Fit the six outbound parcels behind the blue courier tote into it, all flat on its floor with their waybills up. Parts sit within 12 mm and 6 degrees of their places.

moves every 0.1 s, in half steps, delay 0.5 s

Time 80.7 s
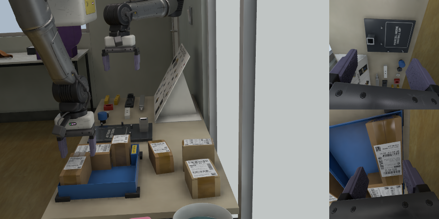C517 R438600489500600500400500495067e423483450 L457560569500600497401500512094e503507638

R597500543500492500500e533568517
R597500543502492499500e542566522
R592500540502492499500
R578500533500492500500
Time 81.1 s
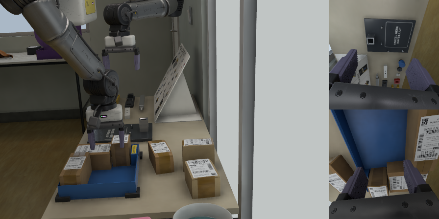C517 R457600497500600500401500489070e426496452 L457560569500600497401500512094e503507638

R551500522
R528500511499498498500
R510500502
R503500500
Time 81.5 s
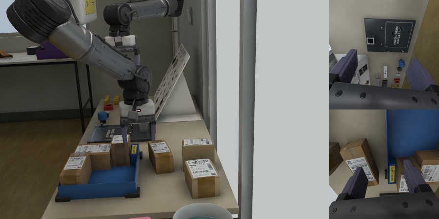C517 R478600507500600501402500482070e434511456 L457560569500600497401500512094e503507638

hold
hold
R498504501
R498508501
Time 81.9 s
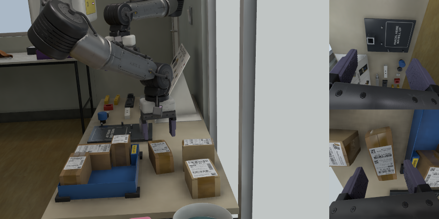C517 R488600511500600500402500479070e438516459 L457560569500600497401500512094e503507638

R498518501
R498528504
R498538507
R498544507
R498542507
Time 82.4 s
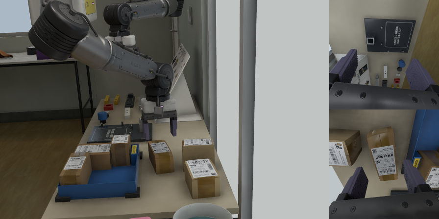C517 R488600511500600500402500479070e438516459 L457560569500600497401500512094e503507638

R498534504500500500481
R500520503
R500510500
hold
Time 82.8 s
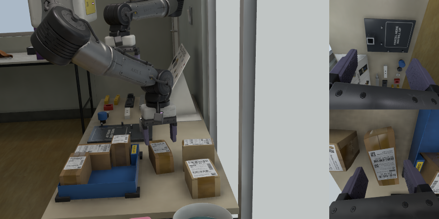C517 R488607512500600500402500479070e438521461 L457560569500600497401500512094e503507638

hold
hold
hold
R500500500500500500496
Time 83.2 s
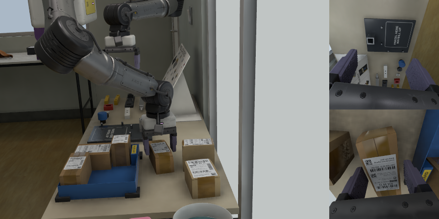C517 R487613513500600500402500479063e439525463 L457560569500600497401500512094e503507638

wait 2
R499492498500502500500
R496482495500508500500
R488458486500518500500
R482434479500526500500
R478420471500534500500
R477424470500538500500
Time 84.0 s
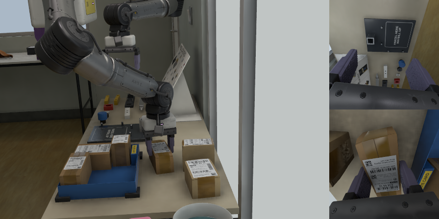C517 R487614513500600500402500479054e439524463 L457560569500600497401500512094e503507638

R474442470500538500500
R475466471501538502500
R475486471501538502500
R475496471500538500500
